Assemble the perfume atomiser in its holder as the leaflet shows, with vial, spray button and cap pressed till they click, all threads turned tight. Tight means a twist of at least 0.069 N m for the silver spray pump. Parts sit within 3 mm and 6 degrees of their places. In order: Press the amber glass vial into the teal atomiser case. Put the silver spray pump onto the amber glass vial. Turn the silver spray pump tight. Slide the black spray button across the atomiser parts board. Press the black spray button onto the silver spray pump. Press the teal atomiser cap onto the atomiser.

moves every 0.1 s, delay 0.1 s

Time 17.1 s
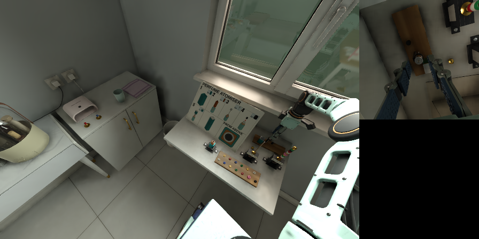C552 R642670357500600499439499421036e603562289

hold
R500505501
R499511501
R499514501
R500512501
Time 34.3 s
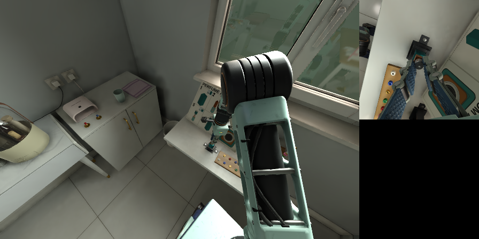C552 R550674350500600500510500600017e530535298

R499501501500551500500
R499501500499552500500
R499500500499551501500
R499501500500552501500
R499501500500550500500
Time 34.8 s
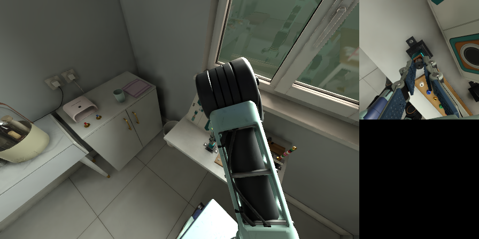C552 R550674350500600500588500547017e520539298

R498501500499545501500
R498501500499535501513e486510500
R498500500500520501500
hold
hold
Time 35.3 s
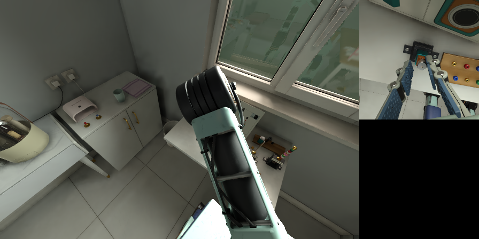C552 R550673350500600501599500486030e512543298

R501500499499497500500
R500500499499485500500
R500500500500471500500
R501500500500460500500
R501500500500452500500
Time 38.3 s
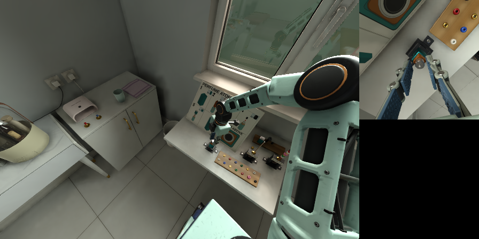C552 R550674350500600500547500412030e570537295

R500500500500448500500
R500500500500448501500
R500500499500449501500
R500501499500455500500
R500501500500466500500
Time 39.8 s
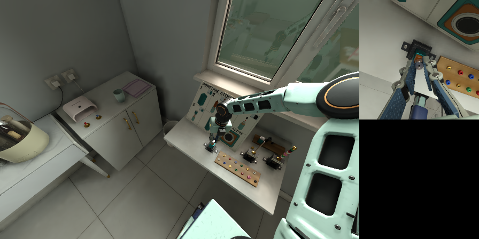C552 R550674350500600500600500504017e582543294

hold
R500500500500515500500
R500500500500530500500
R499500500500541500500
R499500500500548500500
R499500500500552500500e478490503
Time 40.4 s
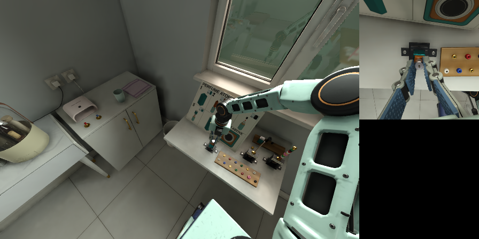C552 R550674350500600500590500456017e578541294

R499500500500551500500
R499500501500552500500
R500500501500552500500
R500500501501551500500
R499500501501552500500
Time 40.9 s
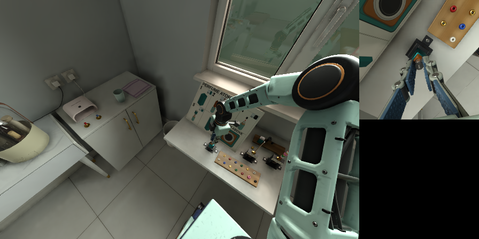C552 R550674350500600500513500401017e567536296

R499500500500552500500
R499500501500551500500
R500500500501551500500
R500500500501552500500
R500500500500552500500
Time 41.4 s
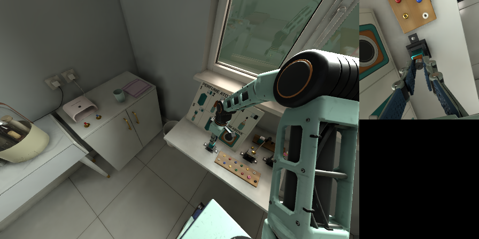C552 R550674350500600500424500435017e557534297

R499500501500551500500
R499500500500553500500
R499500500500552501500
R499500500500551501500
R499500500500551501500e478501501
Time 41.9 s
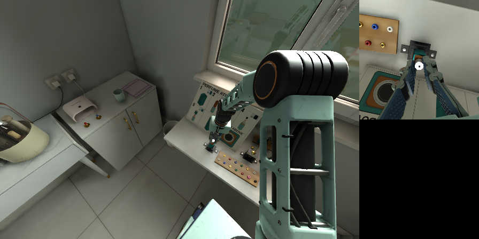C552 R550674350500600500404500528017e546533297

R498500500500552501500
R498500501500551500500
R499500501500551500500
R499501501501551501500
R499501500501552501500
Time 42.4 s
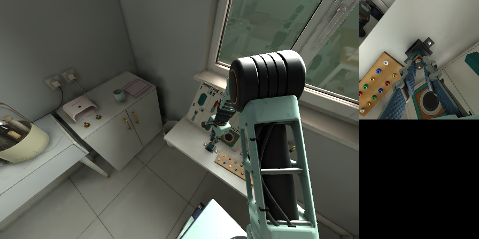C552 R550674350500600500480500598017e532535298

R499500500500552501500
R499500500500551500500
R499501500500551500500
R499501500500552500500
R499501500499552501500
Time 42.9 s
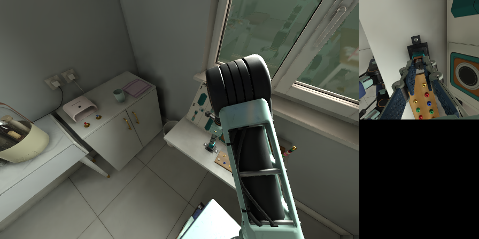C552 R550674350500600500563499578017e524537298

R499501500499552501500
R499501500499550501500
R498501499499544501500
R498501499500535501500
R498501499500521501500
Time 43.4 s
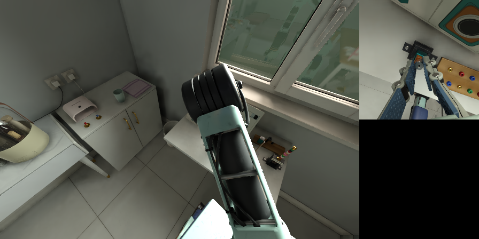C552 R550674350500600500600500498017e515542298

hold
hold
R499501499499507501500
R500500499499514501500e494505501
R501500499500517501500
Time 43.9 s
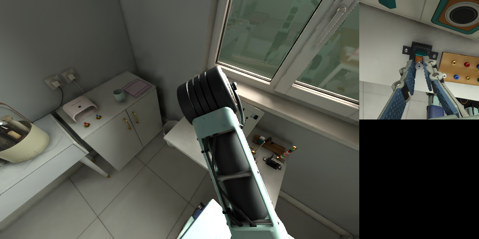C552 R551674350500600500597500476017e512544298

R502500499500516500500
R502500498500510500500
R501500499
R500500499499501500500
hold
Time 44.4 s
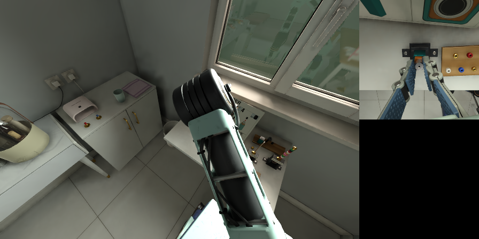C552 R551674349500600500592500461017e511545298

hold
R500500499500500500515
R500499499
hold
R501499500500500500503
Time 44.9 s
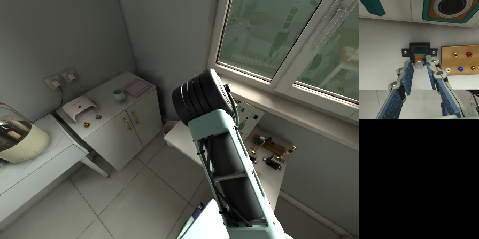C552 R551674349500600500592500461032e511545298

R501496501
R500490500
R501483500
R505479501
R515479502
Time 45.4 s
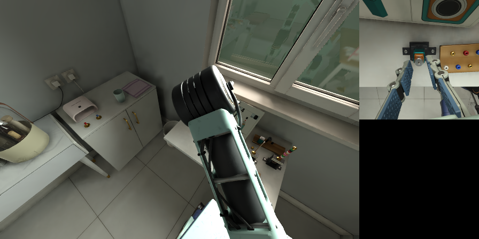C552 R552667350500600500592500461030e511541296

R526482504
R539485505
R548486504
R552487502500500499500
R552487501502500499500
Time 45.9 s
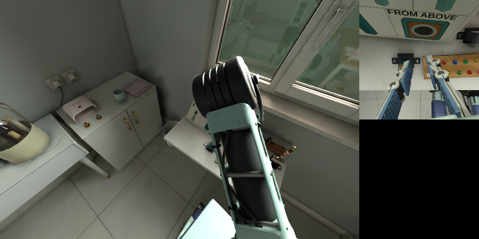C552 R571659351500600500592500461030e520539298

R551487498502500498500
R552486495503499497500
R551486493503491497500e527495500
R553488492503481497500e531495499
R553493493502474496500e536497499
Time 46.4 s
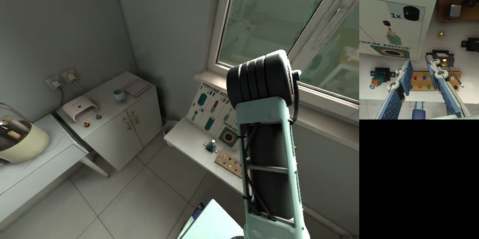C552 R599652349503600505596498471030e535537300

R552498494500471496500
R551504498499469497500
R549512501499468497500
R547520504499467497500
R543524507499467497500
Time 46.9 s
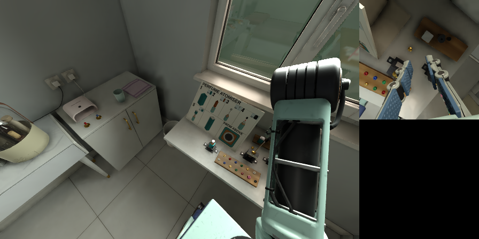C552 R629656348505600506594493533030e562542301

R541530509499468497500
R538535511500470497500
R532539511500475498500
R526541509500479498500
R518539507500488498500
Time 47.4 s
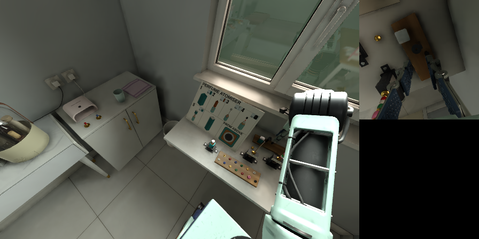C552 R647672353504600506567493574030e580558303

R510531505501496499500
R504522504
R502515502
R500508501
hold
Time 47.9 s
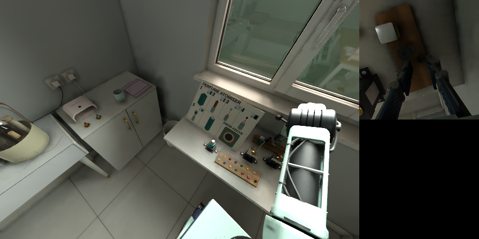C552 R652686354505600507562492578030e587573303

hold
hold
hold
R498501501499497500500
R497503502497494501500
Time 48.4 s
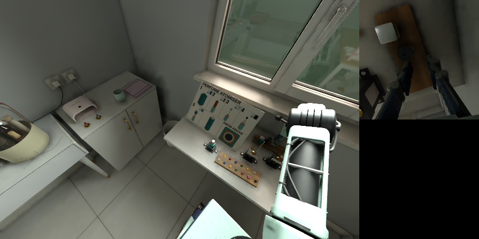C552 R652686354505600507561492579030e587573303

R496504502497494502500
R498505501498495501500
R498505501499496501500
R499505501
R500505500
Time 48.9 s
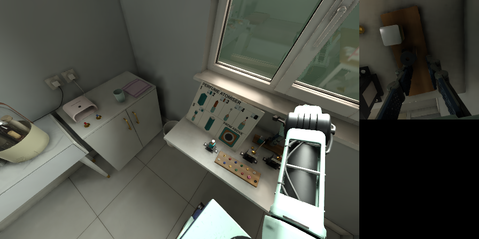C552 R650689355502600503554496584030e588578303

R500506500
R500505500
R500503500
hold
R500500500499500500470
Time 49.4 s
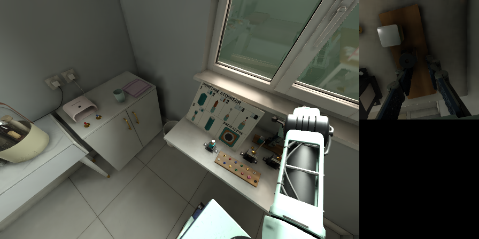C552 R650691355502600503554496584030e589579303

hold
hold
hold
hold
hold
